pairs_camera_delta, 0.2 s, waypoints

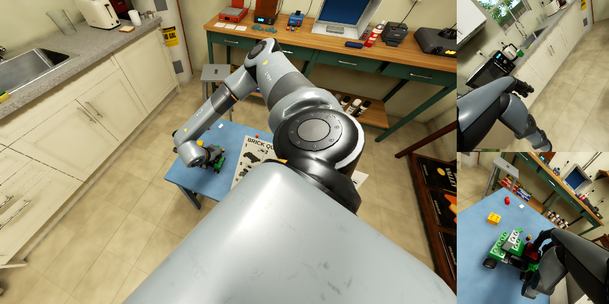R -79 43 724, 1 58 81, 54 -69 49, 24, tips 17 18 108, 26 73 107, 6 44 74, -13 40 66. L -602 287 180, -1 53 85, 72 59 -36, 96, tips 17 13 122, 29 -106 123, 6 -107 125, -18 -107 121. Base. Head -46 58. Camera 719, 0 -54 -84

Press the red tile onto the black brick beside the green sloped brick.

R: position x=+0 y=+5 z=+8 rotation rx=-0.6 ry=+0.0 rz=-0.1 grip=+1 thumb thumb_x=+0 thumb_y=+0 thumb_z=+0 index index_x=-1 index_y=+0 index_z=+2 middle middle_x=+0 middle_y=+0 middle_z=+1 ring ring_x=+0 ring_y=+0 ring_z=+0 | L: position x=-1 y=-1 z=+1 | base forward=+0 left=+0 turn_left=+0.0
